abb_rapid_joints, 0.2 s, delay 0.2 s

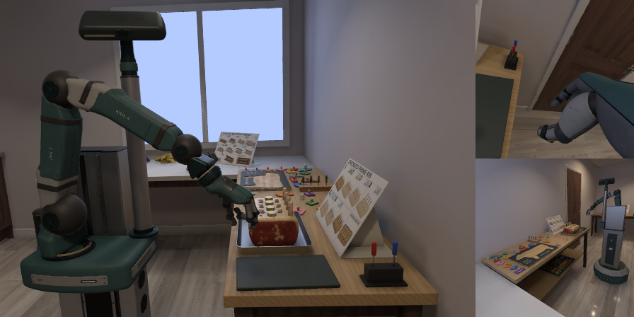R joints -84 2 120 19 24, 86 499 234, -24 11 -96, 43 90 0, 25, tips 15 19 125, 16 74 125, 6 43 74. Torso joints 605. Base. Camera 906 574 559, -98 -10 -19, -9 99 -3
MoveAbsJ [-83.9,1.8,120.1,18.6,24.2], vmax, fine, tool0;
g_MoveTo 24.6;
Set_thumb [15.5,19.1,124.6];
Set_index [15.6,74.2,125.5];
Set_middle [6.3,43.3,74.3];
Set_torso [605.3];
Set_base [0.0,0.0,0.0];

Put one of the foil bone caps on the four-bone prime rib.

MoveAbsJ [-84.0,1.8,120.1,18.5,24.2], vmax, fine, tool0;
Set_thumb [15.3,19.4,124.6];
Set_middle [6.2,43.5,74.1];
Set_base [-51.6,0.0,0.0];
